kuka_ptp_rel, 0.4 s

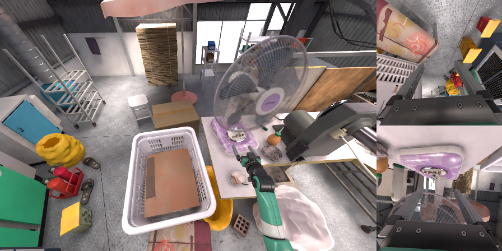R joints 47 -2 108 0 -38 0, 332 -553 886, 64 -68 -36, 73 68 0, 80. L joints 0 -21 87 0 -37 0, 238 200 609, 48 0 -88, 0 100 0, 80. Torso joints 248. Base. Camera 257 -56 1486, 49 -48 -72, -70 -72 0

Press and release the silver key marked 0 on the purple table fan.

R: PTP_REL {A1 0.05, A2 -1.84, A3 2.89, A4 0.09, A5 -1.05, A6 -0.09}
L: PTP_REL {A1 0.08, A2 -0.03, A3 0.02, A4 0.05, A5 0.00, A6 -0.12}
